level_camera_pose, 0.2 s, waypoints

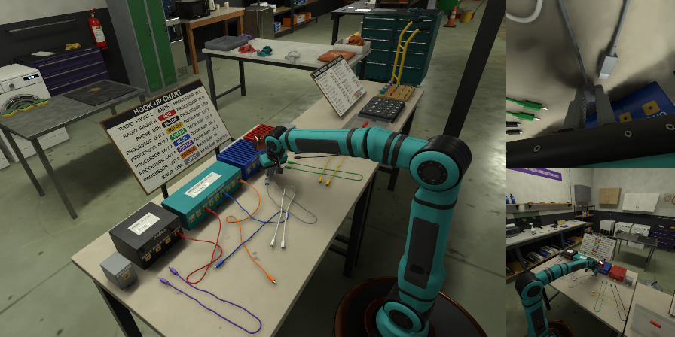R 31 785 1100, -16 93 34, -90 0 -43, 15. Base. Camera 815, -3 57 82, 100 5 0
R508696525484593534410500457015 B500500500

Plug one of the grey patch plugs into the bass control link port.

R516683528484593533410500456000
